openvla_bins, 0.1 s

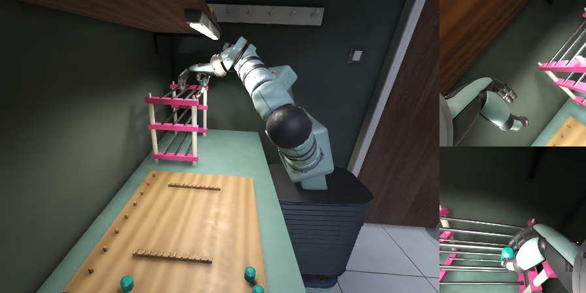R -90 -349 1087, -28 96 -7, -88 -23 41, 25, tips 11 23 104, 17 63 105, 3 57 108. L -99 -184 683, -45 77 46, 87 50 1, 40, tips 13 -11 105, 17 -64 105, 4 -65 106. Base. Camera 512, 4 -90 -42

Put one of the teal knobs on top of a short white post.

128 128 128 128 128 128 70 128 128 128 128 128 128 128 128 128 128 128 128 128 128 128 128 128 128 128 128 128 128 128 128 128 132 125 127
